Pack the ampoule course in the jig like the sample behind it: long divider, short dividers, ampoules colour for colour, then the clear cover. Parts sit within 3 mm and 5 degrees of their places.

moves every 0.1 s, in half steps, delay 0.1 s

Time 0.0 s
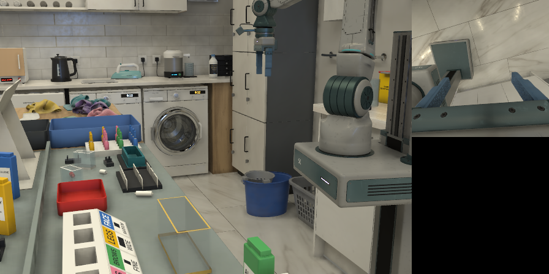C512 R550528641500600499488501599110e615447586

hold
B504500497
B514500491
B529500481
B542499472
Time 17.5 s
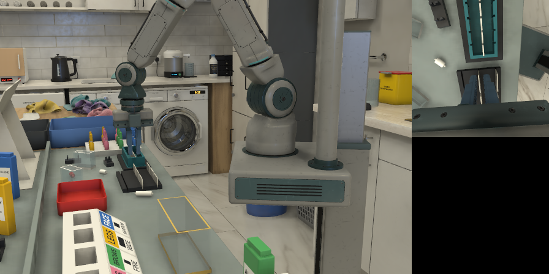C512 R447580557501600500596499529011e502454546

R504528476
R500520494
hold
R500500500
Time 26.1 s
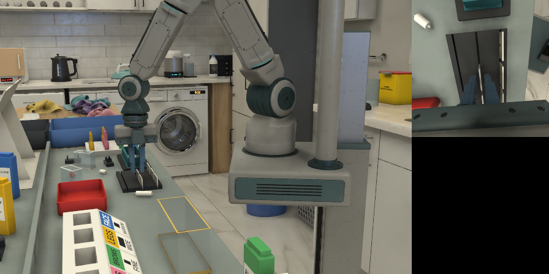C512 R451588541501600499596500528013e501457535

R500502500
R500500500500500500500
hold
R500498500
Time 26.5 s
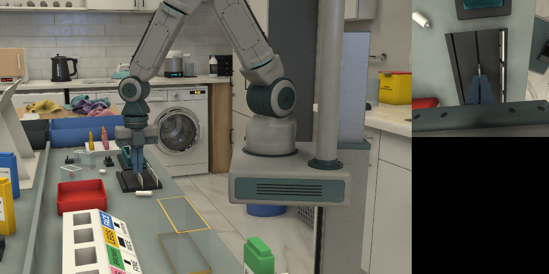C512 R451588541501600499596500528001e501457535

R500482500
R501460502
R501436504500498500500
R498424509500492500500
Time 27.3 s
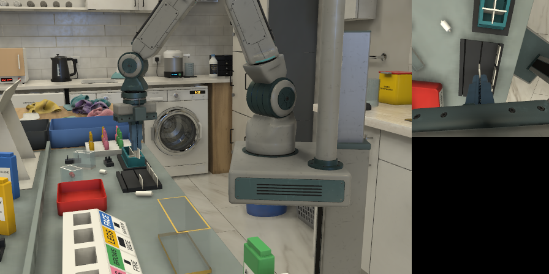C512 R449572550500600499580500560001e510450545

R482500583500406500500
R481502586500406500500
R483500585502406499500
R484500581502406499500
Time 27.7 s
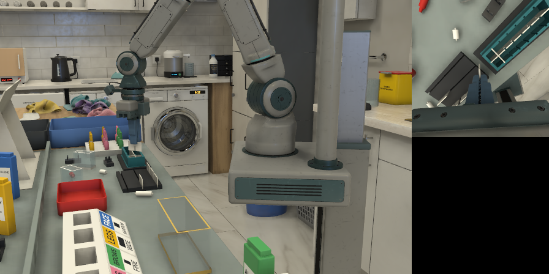C512 R445572568501600499525501597001e506451555

R484506572500416500500
R487512561500430500500e476510529
R494520539500456500500
R498526515500478500500
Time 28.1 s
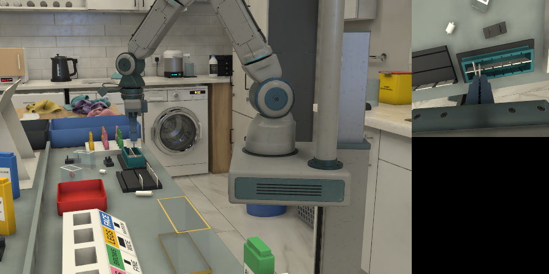C512 R442574580501600499477501597001e502452561

R499522504
R499514502
R500506500
hold
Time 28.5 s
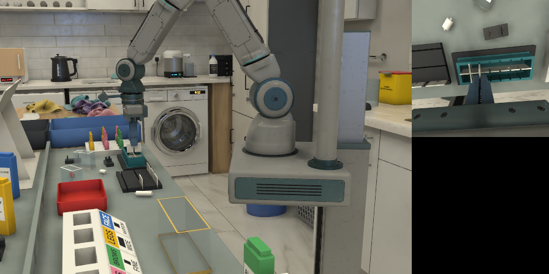C512 R442578581501600499472501596001e499454563

hold
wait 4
R500502500
R500504500
R500504500500498500500
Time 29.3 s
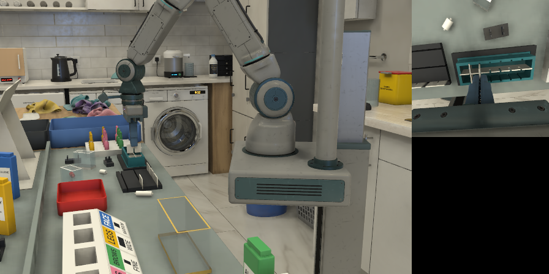C512 R442578581501600499472501596001e498454562

R500504500
R500506500
R500506500
R500508500
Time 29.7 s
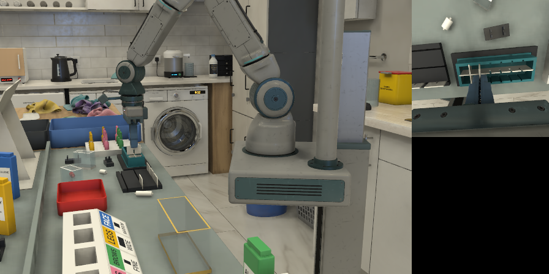C512 R442580581501600499472501596001e497455563

R499508498
R499510498
R499510498
R500512500
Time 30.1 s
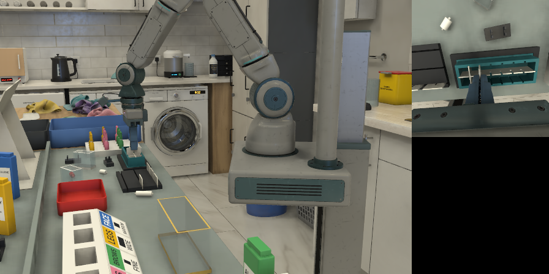C512 R442581581501600499472501596001e496455563

R500512500
R500510500
R502508499
R502506499
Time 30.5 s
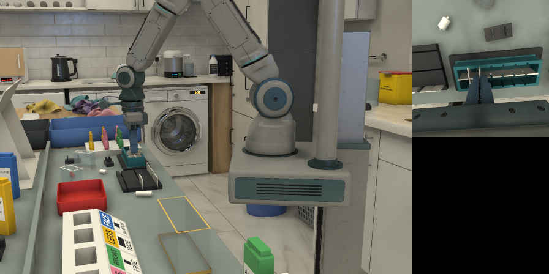C512 R442584581501600499472501596001e495456563

hold
hold
hold
R499500498500500500512
hold
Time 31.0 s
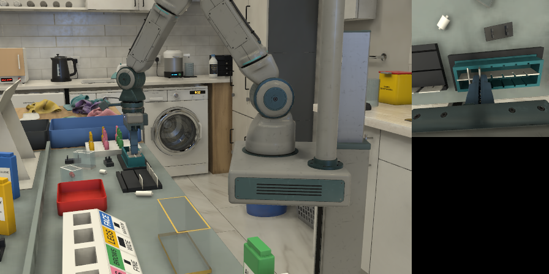C512 R442584581501600499472501596003e494457563

hold
hold
R500490500500502500500
R501472496500504500500
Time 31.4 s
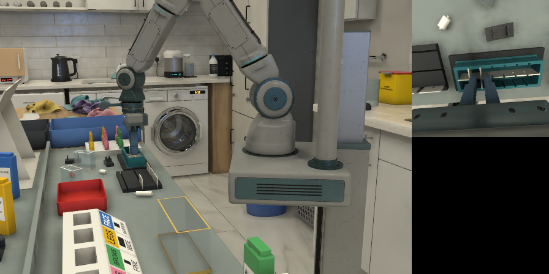C512 R442584580501600499472501596013e495456563

R506462482500516500500
R510464458500536500500
R516476428500560500500
R522488401500582500500
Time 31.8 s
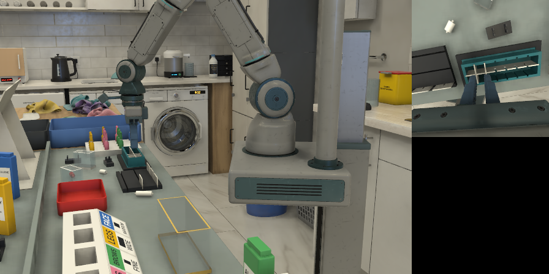C512 R443578576501600499484501599013e500453560

R528498385500596500500
R529500379500604500500
R529502379498606501500
R529500381498604501500
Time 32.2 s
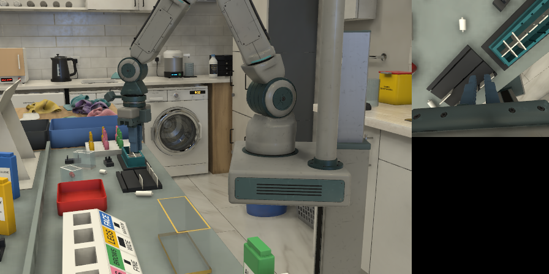C512 R449576550500600500556500583013e508451544

R526508394498592499500
R521524414499574498500e509516438
R512534443500550500500e497520447
R505536470498526501500e487518466
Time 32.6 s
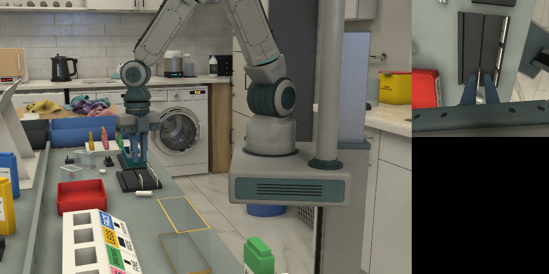C512 R454580530501600500593499536013e511454531

R502526491498510501500e484512486
hold
R500502500
hold
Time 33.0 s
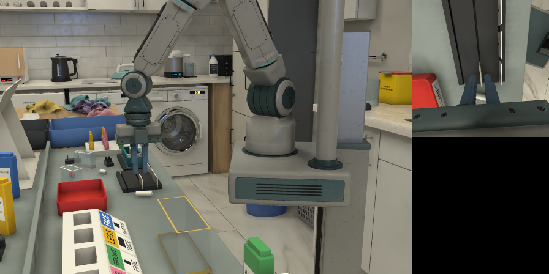C512 R455584528501600499596499528013e509455529

hold
R500510500
R502518501
R502520501
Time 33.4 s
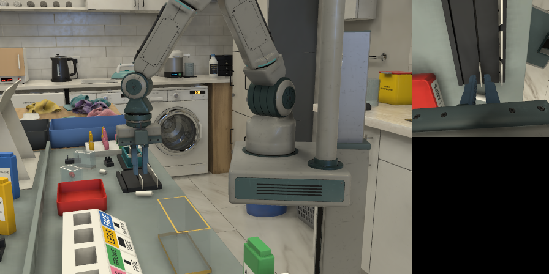C512 R455585528501600499596500528013e508456529

R502514499
R500510500
R500506500500500500487
hold
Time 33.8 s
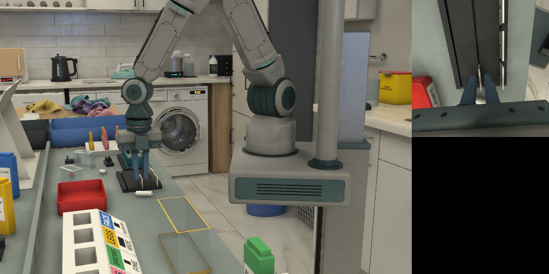C512 R455588528501600499596500528001e506457528

hold
hold
R500496500
R500478500
R501456502
